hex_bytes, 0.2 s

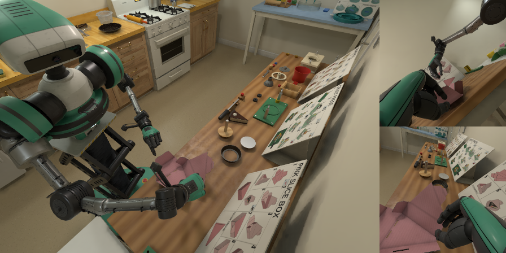R -19 657 325, -15 92 35, 86 -5 51, 11, tips 15 34 124, 21 60 125, 4 60 126, -13 60 122, -28 62 109. L -184 726 520, 35 64 -68, -30 77 57, 0, tips 15 -37 124, 16 -57 125, 6 -44 74, -10 -40 66, -22 -39 59. Base. Camera 1658, -2 72 69, 100 2 0

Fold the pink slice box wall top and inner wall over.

6B08897D875B8E393BE28800800800800800800800800800800800800800800800800800800800800800FFD800800800800800800800800800800800800800800800800800800
